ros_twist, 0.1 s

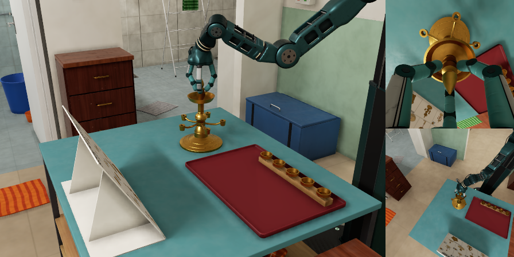R 634 -48 228, 0 1 -100, -72 70 1, 29, tips 0 -23 152, 20 11 152, -19 11 151. Base. Camera 809 1338 677, -9 -91 -40, -99 11 -1

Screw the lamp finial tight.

twist: {linear: {x: 0.003, y: -0.002, z: 0.007}, angular: {x: -0.02, y: 0.01, z: 1.35}}
gripper: {position: 0.027}
thumb: {thumb_x: 0.000, thumb_y: 0.055, thumb_z: 0.010}
index: {index_x: -0.047, index_y: -0.028, index_z: 0.010}
middle: {middle_x: 0.024, middle_y: -0.017, middle_z: 0.011}
cmd_vel: {linear: {x: 0.000, y: 0.000}, angular: {z: 0.00}}
